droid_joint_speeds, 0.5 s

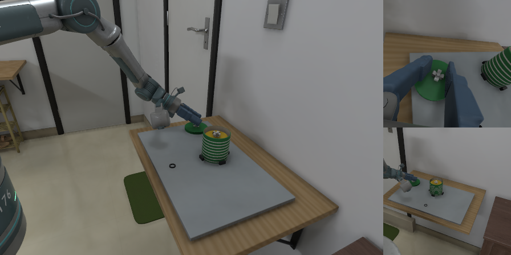R joints -34 73 70 -91 49 -49, 765 272 59, 76 -40 -51, -42 -90 8, 33. Torso joints 277. Camera 404 -504 477, 35 81 -46, 93 -38 4

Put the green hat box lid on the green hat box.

[0.00, 0.03, -0.02, 0.00, 0.00, 0.01, 0.64, 0.000]
